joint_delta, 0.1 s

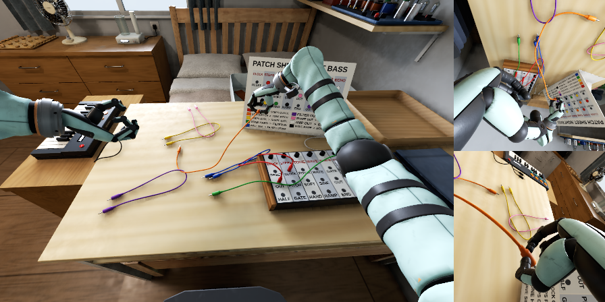R joints 78 29 -16 50 100 -105 -4, 671 -141 964, -7 5 -100, 51 86 0, 1, tips 15 29 90, 17 48 92, 5 38 52. L joints 37 72 -3 122 -92 66 9, 500 194 1092, 78 -62 2, 37 50 78, 12, tips 15 -22 90, 14 -57 92, 6 -37 62. Torso joints 200. Base. Head -3 38. Camera 174 -3 1319, 67 -4 -74, -5 -100 1

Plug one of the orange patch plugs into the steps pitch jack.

R449568528544549469587499t502514492i501486490m500499501 L500500500500500500501499t501500500i500499500m500500500 B500500500 E500500
